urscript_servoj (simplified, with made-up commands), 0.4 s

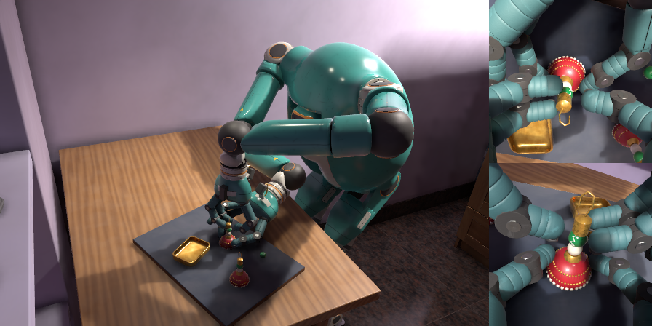R joints 86 -5 -68 76 -18 -80 156, 541 257 35, 91 25 -33, 33 -92 22, 45, tips 0 -22 145, 12 57 147, -12 23 147. L joints 116 76 -89 100 -81 78 165, 538 258 59, 1 0 -100, -45 89 0, 15, tips 0 17 129, 12 -14 130, -12 -17 131. Torso joints 370. Base. Camera 902 924 663, -44 -75 -49, -87 49 4
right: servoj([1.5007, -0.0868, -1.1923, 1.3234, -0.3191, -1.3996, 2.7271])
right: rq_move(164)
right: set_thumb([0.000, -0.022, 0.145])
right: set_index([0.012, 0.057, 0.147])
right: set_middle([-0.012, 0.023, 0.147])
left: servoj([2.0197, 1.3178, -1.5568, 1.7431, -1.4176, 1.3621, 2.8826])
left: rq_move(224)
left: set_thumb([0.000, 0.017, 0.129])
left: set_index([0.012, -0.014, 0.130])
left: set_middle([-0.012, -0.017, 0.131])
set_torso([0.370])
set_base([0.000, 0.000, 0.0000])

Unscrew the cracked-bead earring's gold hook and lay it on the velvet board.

right: servoj([1.4974, -0.0880, -1.1952, 1.3182, -0.3200, -1.3945, 2.7308])
right: rq_move(194)
right: set_thumb([0.000, -0.017, 0.143])
right: set_middle([-0.012, 0.018, 0.146])
left: servoj([2.0124, 1.3180, -1.5558, 1.7423, -1.4190, 1.3576, 2.7711])
left: rq_move(218)
left: set_thumb([0.000, 0.018, 0.129])
left: set_index([0.012, -0.017, 0.130])
set_torso([0.371])
